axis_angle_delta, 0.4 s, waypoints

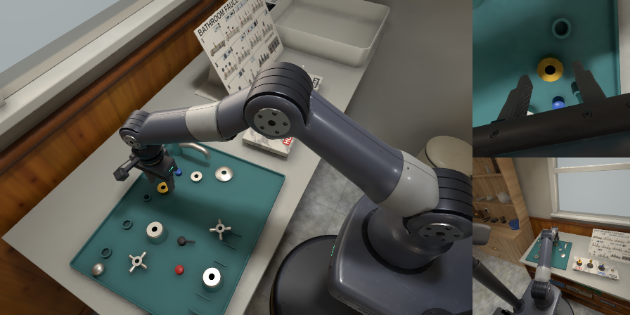R 662 146 45, 1 1 -100, 100 8 1, 55. Base. Camera 250 404 749, 31 -50 -81, -86 -51 -2

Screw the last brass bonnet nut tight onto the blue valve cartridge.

position: 0.0 -0.1 -2.3
base: 0.0 0.0 0.0
